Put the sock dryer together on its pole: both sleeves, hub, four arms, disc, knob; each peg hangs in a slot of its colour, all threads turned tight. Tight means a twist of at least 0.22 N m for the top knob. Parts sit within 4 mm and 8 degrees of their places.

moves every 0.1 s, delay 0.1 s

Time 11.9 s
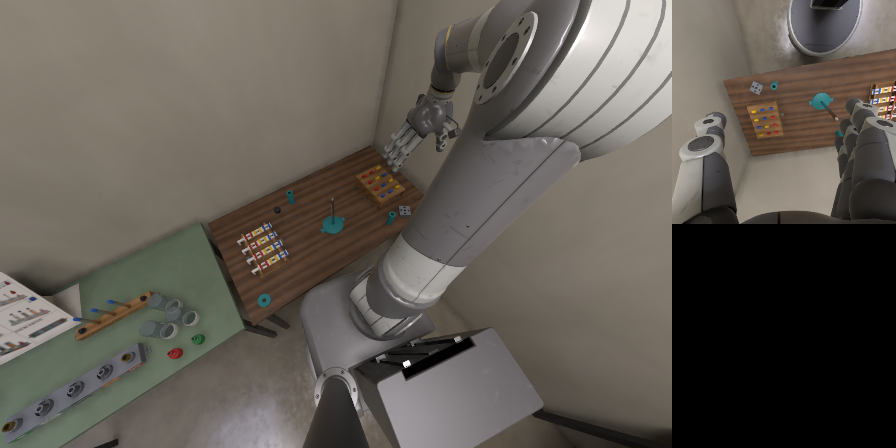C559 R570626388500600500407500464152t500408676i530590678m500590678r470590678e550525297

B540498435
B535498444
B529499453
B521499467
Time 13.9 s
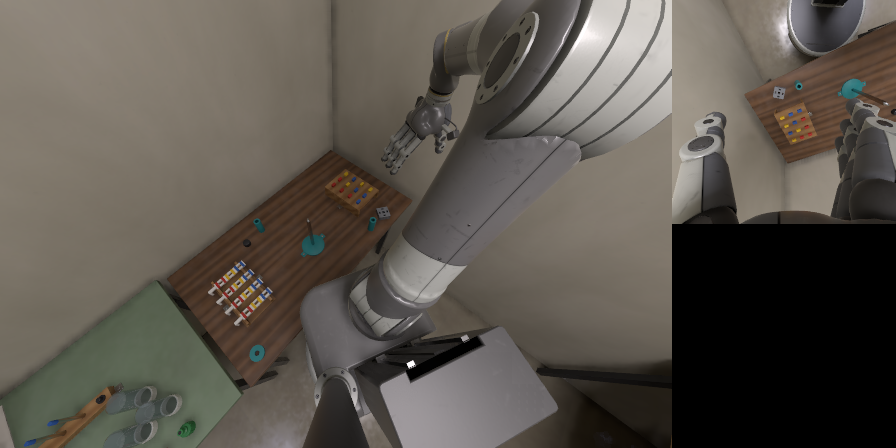C559 R570628388500600500407500464152t500408676i530590678m500590678r470590678e551525297

R500520500e499520500
R500520500e500520500
R500520500e500520500
R500520500e500520500
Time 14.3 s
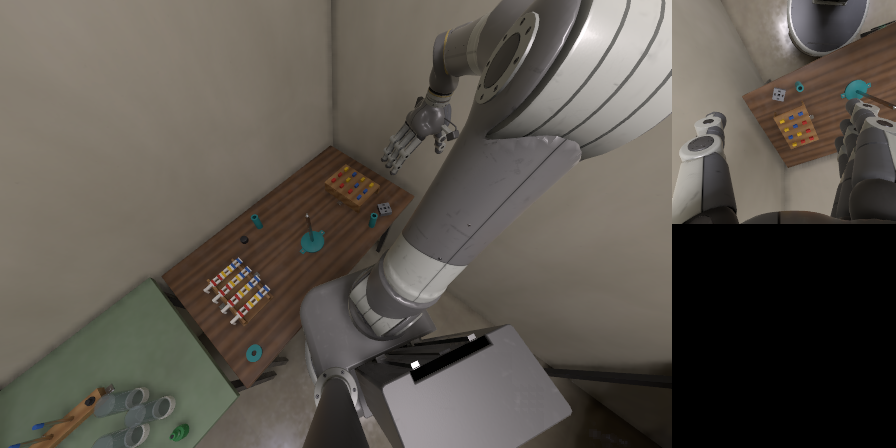C559 R570628388500600500407500464152t500408676i530590678m500590678r470590678e551525297

R500519500e500520500
R500519500e499520499
R500520500e499520500
R500520500e500520500
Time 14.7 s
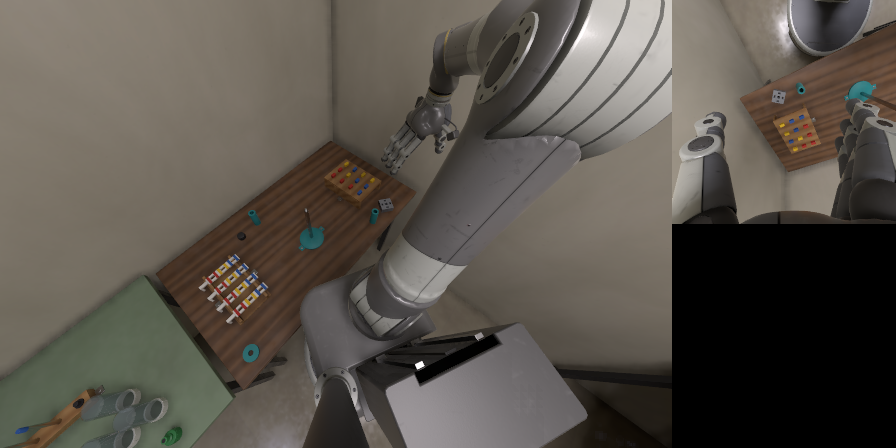C559 R570628388500600500407500464152t500408676i530590678m500590678r470590678e551525297

R500519500e500520499
R500516500e499520499
R500511500e498517498
hold
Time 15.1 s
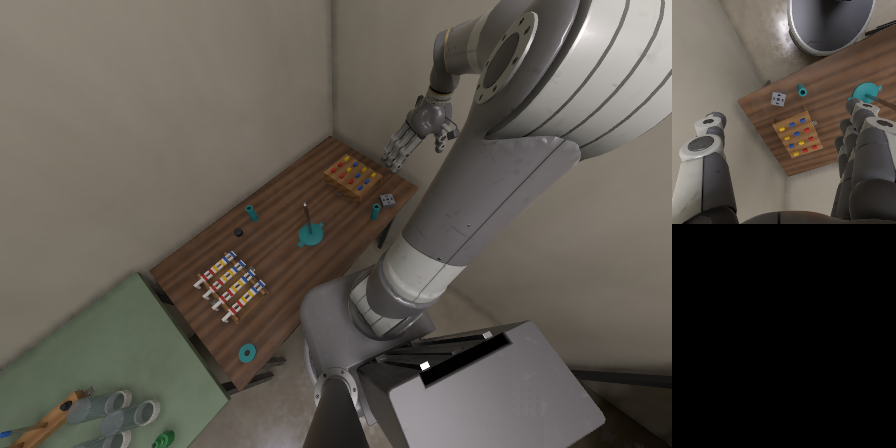C559 R570626388500600500407500464152t500408676i530590678m500590678r470590678e550525297

R500501500
hold
hold
hold
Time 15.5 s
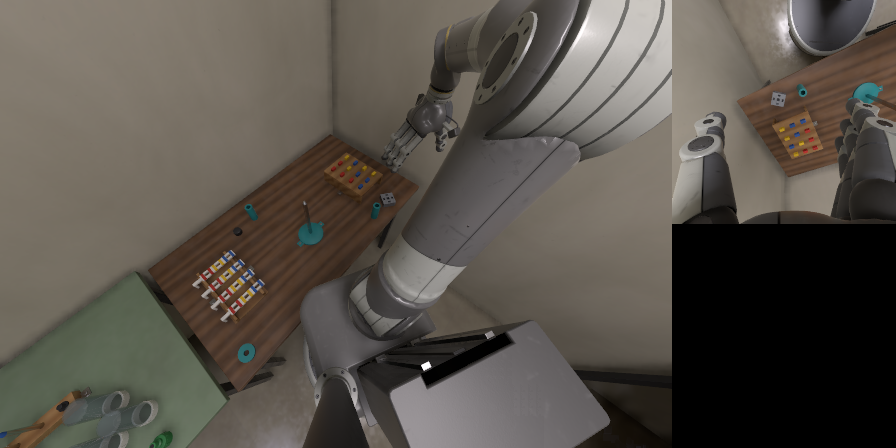C559 R570626388500600500407500464152t500408676i530590678m500590678r470590678e550525297

R489504498501501500500t500503500i500497500m500497500r500497500
R476508497502503501500t500511500i500489500m500489500r500489500
R464511497503504501500t500512500i500488500m500488500r500488500
R456514496503505501500t500510499i500489499m500489499r500489499
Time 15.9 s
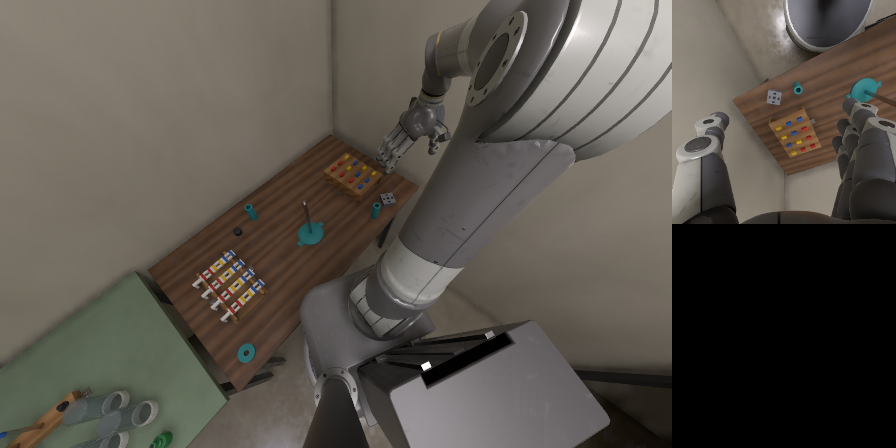C559 R560629388499600503405500468140t500416677i530580679m500580679r470580679e546524295

R449516495504506502500t500508499i500490499m500490499r500490499
R444518495506507502500t500507500i500489500m500489500r500489500
R441518494506508502500t500506500i500488500m500488500r500488500
R441518494506509502500t500507500i500488500m500488500r500488500
